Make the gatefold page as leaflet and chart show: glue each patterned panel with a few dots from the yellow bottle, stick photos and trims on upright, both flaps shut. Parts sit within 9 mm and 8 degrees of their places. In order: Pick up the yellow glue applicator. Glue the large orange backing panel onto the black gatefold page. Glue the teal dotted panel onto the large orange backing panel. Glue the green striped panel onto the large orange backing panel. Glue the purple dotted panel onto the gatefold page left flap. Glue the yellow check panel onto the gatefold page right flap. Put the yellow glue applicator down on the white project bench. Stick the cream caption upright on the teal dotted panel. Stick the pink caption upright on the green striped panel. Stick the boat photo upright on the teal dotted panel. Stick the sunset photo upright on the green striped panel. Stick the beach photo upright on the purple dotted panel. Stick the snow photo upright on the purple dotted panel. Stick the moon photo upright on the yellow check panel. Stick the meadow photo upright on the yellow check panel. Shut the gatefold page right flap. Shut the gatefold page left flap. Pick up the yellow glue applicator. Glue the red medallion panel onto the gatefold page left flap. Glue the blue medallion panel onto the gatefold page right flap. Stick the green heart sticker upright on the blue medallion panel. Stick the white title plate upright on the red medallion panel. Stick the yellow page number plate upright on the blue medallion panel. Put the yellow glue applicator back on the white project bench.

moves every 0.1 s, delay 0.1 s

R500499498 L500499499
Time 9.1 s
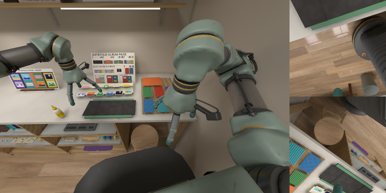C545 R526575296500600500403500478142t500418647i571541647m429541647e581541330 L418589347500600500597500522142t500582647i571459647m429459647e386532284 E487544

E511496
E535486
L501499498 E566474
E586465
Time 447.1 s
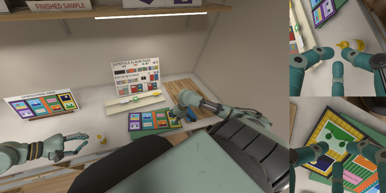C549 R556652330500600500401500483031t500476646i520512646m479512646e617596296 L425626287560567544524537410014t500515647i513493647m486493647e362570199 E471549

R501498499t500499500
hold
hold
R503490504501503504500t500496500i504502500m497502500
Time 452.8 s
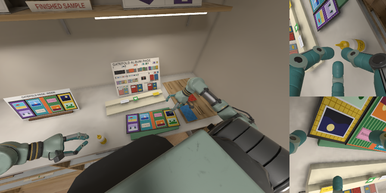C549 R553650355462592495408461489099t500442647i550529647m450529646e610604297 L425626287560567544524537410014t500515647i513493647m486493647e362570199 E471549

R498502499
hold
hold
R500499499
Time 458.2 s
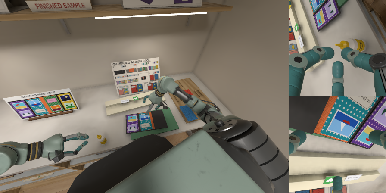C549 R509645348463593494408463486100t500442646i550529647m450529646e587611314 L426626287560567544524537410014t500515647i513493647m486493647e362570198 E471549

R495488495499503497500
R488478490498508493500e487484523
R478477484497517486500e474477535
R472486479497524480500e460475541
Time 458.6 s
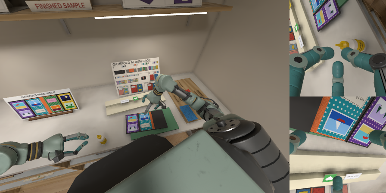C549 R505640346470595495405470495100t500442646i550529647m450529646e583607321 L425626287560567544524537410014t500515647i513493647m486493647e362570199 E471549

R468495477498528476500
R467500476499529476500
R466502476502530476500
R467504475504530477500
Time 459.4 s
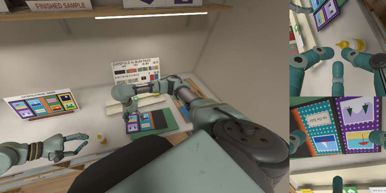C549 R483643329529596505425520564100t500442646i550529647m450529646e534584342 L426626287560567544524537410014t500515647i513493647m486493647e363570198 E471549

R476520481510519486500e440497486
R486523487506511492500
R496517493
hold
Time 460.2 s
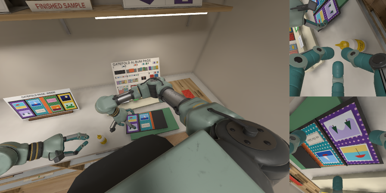C549 R476651323543590507441522578100t500442646i550529647m450529646e517585338 L426626287560567544524537410014t500515647i513493647m486493647e363570198 E471549

R501509500
R502518501
R503522501501501500500
R503521500
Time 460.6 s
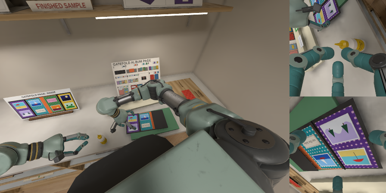C549 R476656324543590507442522578100t500442646i550529647m450529646e518589336 L426626287560567544525537410014t500515647i513493647m486493647e363570198 E471549

R504515500
R505510500
R506504501
R507501500
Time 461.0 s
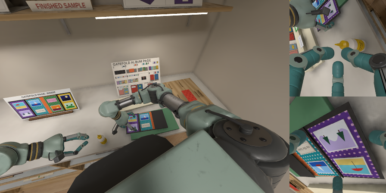C549 R477661324543590507442522579100t500442646i550529647m450529646e519593335 L426626287560567544524537410014t500515647i513493647m486493647e363570198 E471549

R505499500
hold
R503498500
R503496500
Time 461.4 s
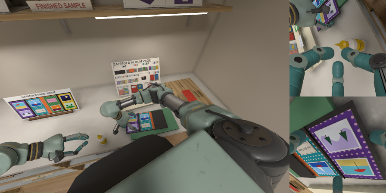C549 R478661324543590507442522579100t500442646i551529646m450529646e520593335 L426626287560567544525537410014t500515647i513493647m486493647e363570198 E471549

R504493500
R503490500e501497502
R504488500
R504486500
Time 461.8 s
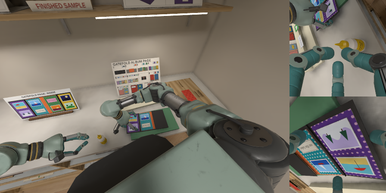C549 R479658324543590507442522579100t500442646i551529646m450529646e521591336 L426626287560567544525537410014t500515647i513493647m486493647e363570198 E471549

R505484500i499499500
R506483500
R508481500
R510479501
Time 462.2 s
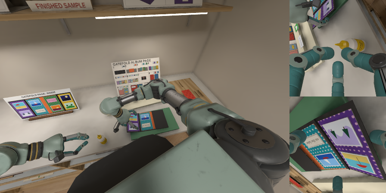C549 R481652324543590507442521578100t500442646i550529646m450529646e522586339 L426626287560567544524537410014t500515647i513493647m486493647e363570198 E471549

R514477502
R518477502
R522476503e518483510
R527478504
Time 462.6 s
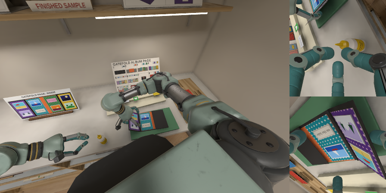C549 R486645325543590507442521578100t500442646i550529646m450529646e527578343 L426626287560567544524537410014t500515647i513493647m486493647e363570198 E471549

R531481505
R535486505
R539491505
R542495506e540499504
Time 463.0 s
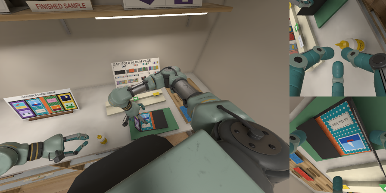C549 R498639327543590507442521578100t500442646i550529646m450529646e538574346 L426627287560567544525537410014t500515647i513493647m486493647e363570198 E471549

R541503506
R538512505
R533521505
R529527504
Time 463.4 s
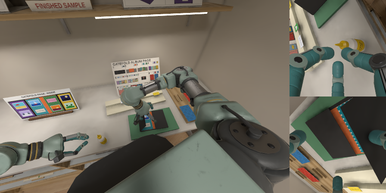C549 R512643330543590507442522578100t500442646i550529646m450529646e552577346 L426626287560567544524537410014t500515647i513493647m486493647e362570198 E471549

R524530503
R520529502e522528487
R513524501
R507518500
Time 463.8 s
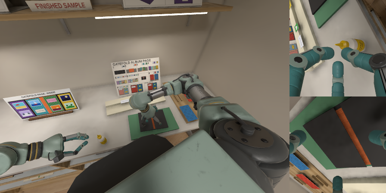C549 R519654331543590507442522579100t500442646i550529646m450529646e561586342 L426626287560567544524537410014t500515647i513493647m486493647e362570198 E471549

R502510500
R501503500
R501495499i501501500
R501489499
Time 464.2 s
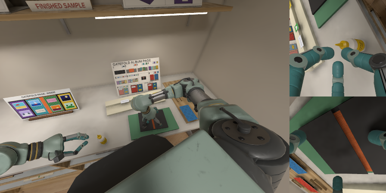C549 R520656331543590507442522579099t500442646i550528646m450529646e562588341 L426626287560567544524537410014t500515647i513493647m486493647e363570198 E471549

R501481499
R501475500
R501472499
R501473500
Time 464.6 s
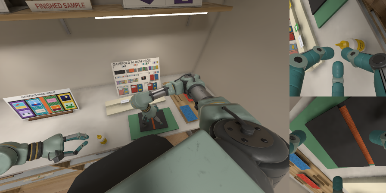C549 R519648331543590507442521579100t500442646i550529646m450529646e561581343 L426626287560567544524537410014t500515647i513493647m486493647e362570198 E471549

R501482499e499489504
hold
hold
hold
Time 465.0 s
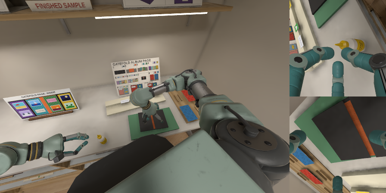C549 R520644331543590507442522579100t500442646i550529646m450529646e561578344 L426626287560567544524537410014t500515647i513493647m486493647e362570198 E471549

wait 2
L501494499t500508500i507496500m494496500
L500489499500500498500t500517500i514491500m486492500
L497489500499498493500t500522500i520488500m480488500
L495495501498497487500t500524500i522487500m478487500
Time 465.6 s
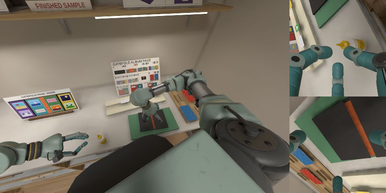C549 R520644331543590507442522579100t500442646i550529646m450529646e561578344 L425623287562565544526536410041t500530647i524486647m476486647e362569197 E471549

L493502502498496483500
L492506502498497482500
L491509502498497482500
L492511502497497482500
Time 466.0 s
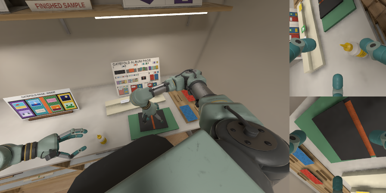C549 R520644331543590507442522579100t500442646i550529646m450529646e561578344 L423625288571554545535528411075t500545647i539477647m461477647e364574196 E471549

L493513502497497482500
L494514502497498482500
L493516502497498483500e510530506
L493518502497499483500e514537506
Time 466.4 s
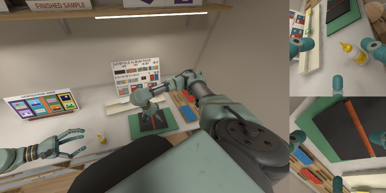C549 R520644331543590507442522579100t500442646i550529646m450529646e561578344 L420629289581538545543515411076t500546647i540477647m460477646e366582197 E471549

L494521502497499484500e520545505
L495523501497499486500e524549505
L496525500497499490500e524544505
L498525500498500494500e520535507
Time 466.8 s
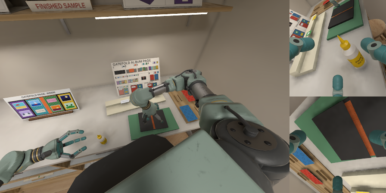C549 R520644331543590507442522579100t500442646i550529646m450529646e561578344 L417639290586522545546502411076t500546647i540477647m460477646e374599198 E471549

L499522500e516526508
L500519500500500499500e514521507
L501515500e512516505
L502512499e509512505
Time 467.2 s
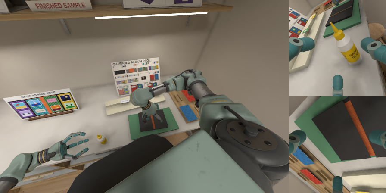C549 R520644331543590507442522579100t500442646i550529646m450529646e561578344 L417646290587520545546500411076t500546647i540477647m460477646e379607199 E471549

Le505507504
hold
hold
L501499500
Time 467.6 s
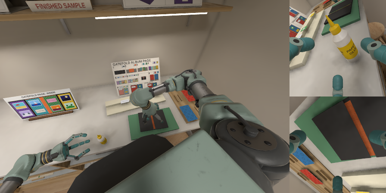C549 R520644331543590507442522579100t500442646i550529646m450529646e561578344 L417648290587520545546500411076t500546647i540477647m460477646e380608200 E471549

hold
L503500501
L512505505e510512506
L522511511500500501500e519523509
L526513513e523527510
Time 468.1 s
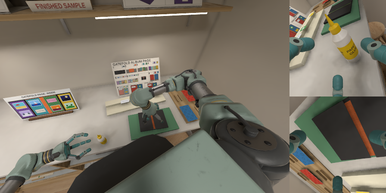C549 R520644331543590507442522579100t500442646i550529646m450529646e561578344 L421651292587521545546500411076t500546647i540477647m460477646e384612201 E471549

L524512512e519521511
L521510511
L520509510
L519509509
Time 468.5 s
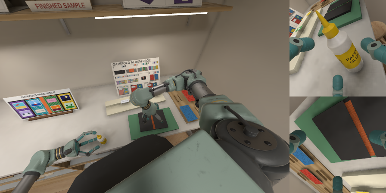C549 R519644331543590507442522579100t500442646i550529646m450529646e561578344 L428655296587521545546500411076t500546647i540477647m460477646e389618204 E471549

L517508508
L512505505
hold
hold
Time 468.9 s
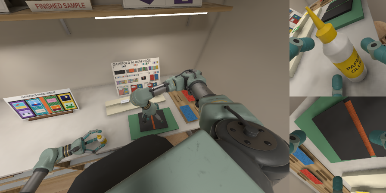C549 R519644331543590507442522579100t500442646i550529646m450529646e561578344 L432657299587521545546500411075t500546647i540477647m462477646e392621206 E471549

hold
L502501499t500497500i497502500m501502500
L503502498t500495499i494503499m505504499
L503503498t500487497i484509496m515510496
L502502498t500483496i480512495m519512495
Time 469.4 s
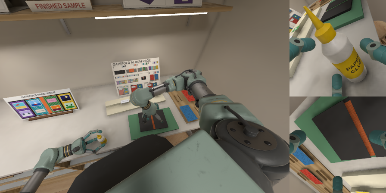C549 R519644331543590507442522579100t500442646i550529646m450529646e561578344 L433658298587521545546501411067t500542646i536479646m466479646e392621206 E471549

L501502499t500477493i474515490m525516490
Lt500484496i483510494m516511494
L501500499t500486497i493507498m508508498
L501500499t500489498i502505501m499506501
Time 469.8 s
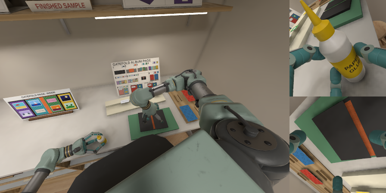C549 R519644331543590507442522579100t500442646i550529646m450529646e561578344 L433659298587521545546500411037t500533645i518486642m482485642e392621206 E471549

Lt500487497i502506500m499508500
L501501499i499509499m501510499
Lt500484495i496511497m504512497
Lt500476491i486517491m513517491
Lt500474490i485517490m514518490
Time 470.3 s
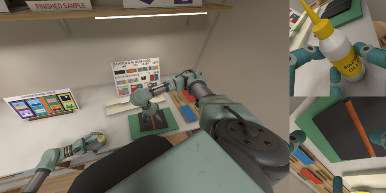C549 R519644331543590507442522579100t500442646i550529646m450529646e561578344 L433659298587521545546500411038t500533646i520486644m482485643e392621207 E471549

Lt500471488i483519489m515520489
Li485518490
Lt500472489m513520490
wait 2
L501494499i487518490m512521490
L501486499
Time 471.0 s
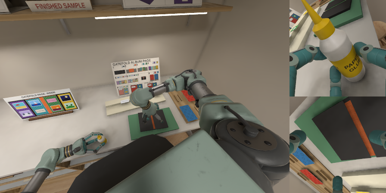C549 R519644331543590507442522579100t500442646i550529646m450529646e561578344 L433659298587521545546500411035t500533646i518487644m483486643e392621206 E471549

L501474499
L500465499i489518491m512521490
R501498499 L500460499
L500462499i490519491m511521490
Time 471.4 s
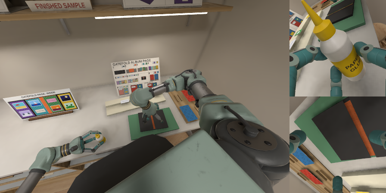C549 R519644331543590507442522579100t500442646i550529646m450529646e561578344 L433648298587521545546500411035t500534646i517487643m483487644e388617203 E471549

L501473499
Lt500471488i491519492m510521490
hold
Li492519492m509521491
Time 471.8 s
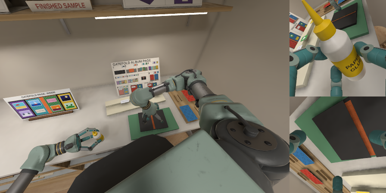C549 R520644331543590507442522579100t500442646i550529646m450529646e561578344 L433642298587521545546500411035t500534646i518488644m483487644e386615202 E471549

hold
R501497499 L502497500499499499500
R501485499 L507486503496498498500i493519493m508522491
R502469499 L514475506492497496500
R507451501500501500500 L524471511483495491500
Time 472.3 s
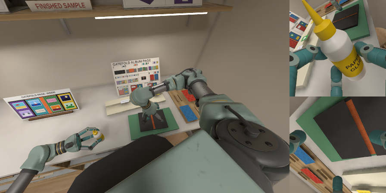C549 R520637331543590507442521579100t500442646i550529646m450529646e561574346 L436636300586521546548493413036t500534646i518488644m483487644e385614202 E471549

R516442502500503500500e514452506 L532476514474492486500i494520493
R530442504500507500500e531445501 L537482516469490482500
R544448505500510500500 L538485516468489482500
R557458506499513500500 L538489517467489481500
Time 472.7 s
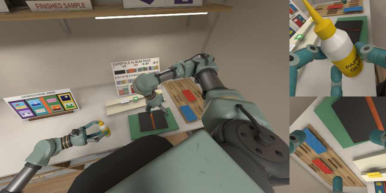C549 R529619332543590505447521582100t500442646i550529646m450529646e571554346 L447631305585521548552456427036t500534646i518488644m483487644e382611208 E471549

R563467507499515500500 L538490517467489481500
R562474508500515500500 L538493517468489481500
R557478507500513499500e554483469 L539494517468489481500
R545481505500509499500e541484473 L538495517468489480500
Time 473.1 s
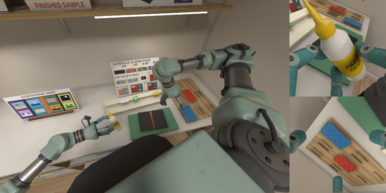C549 R550608335543590496463521590100t500442646i550529646m450529646e595545335 L461628312583521551545420459036t500534646i518488644m483487644e381609218 E471549

R531483503500505499500e528486480 L537496517468489479500
R516489501500502499500 L537499517469489479500
L538498518469489479500
L538498518469489479500
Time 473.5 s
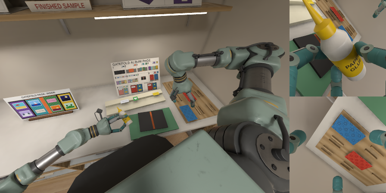C549 R559605336543590494467522592100t500442646i550529646m450529646e602542330 L475628319582520554524403500036t500534646i518488644m483487644e382604234 E471549

L538499517469489478500
L538501517469489478500
L538503516469489478500
L538504517470490478500
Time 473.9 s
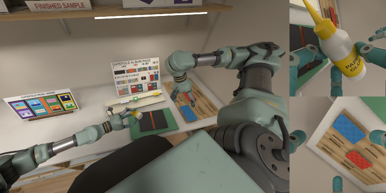C549 R559605336543590494467522592100t500442646i550529646m450529646e602542329 L489629326580520557494408540036t500534646i518488644m483487644e387595254 E471549

L538505516470490478500
L538506517471490477500
L538508517471489477500
L539514517472490477500
